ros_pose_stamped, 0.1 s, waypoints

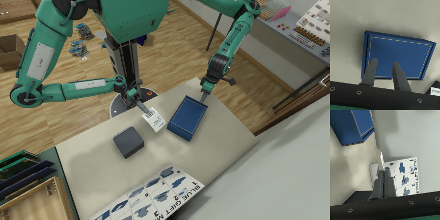R 421 -159 950, 97 18 -18, 17 3 98, 0. L 541 131 978, 13 -14 -98, 36 -92 18, 30. Base. Camera 749 -364 1613, -36 37 -86, 61 79 9
right_pose: {position: {x: 0.4212, y: -0.1591, z: 0.9498}, orientation: {x: 0.492, y: 0.589, z: 0.495, w: 0.408}}
right_gripper: {position: 0.0002}
left_pose: {position: {x: 0.5413, y: 0.1309, z: 0.9781}, orientation: {x: 0.978, y: 0.186, z: 0.048, w: 0.081}}
left_gripper: {position: 0.0300}
base: {forward: 0.0000, left: 0.0000, turn_left: 0.000}

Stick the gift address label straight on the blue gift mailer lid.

right_pose: {position: {x: 0.4534, y: -0.0882, z: 0.9489}, orientation: {x: 0.483, y: 0.596, z: 0.501, w: 0.401}}
right_gripper: {position: 0.0005}
left_pose: {position: {x: 0.5413, y: 0.1304, z: 0.9777}, orientation: {x: 0.978, y: 0.185, z: 0.048, w: 0.081}}
base: {forward: 0.0000, left: 0.0001, turn_left: 0.001}
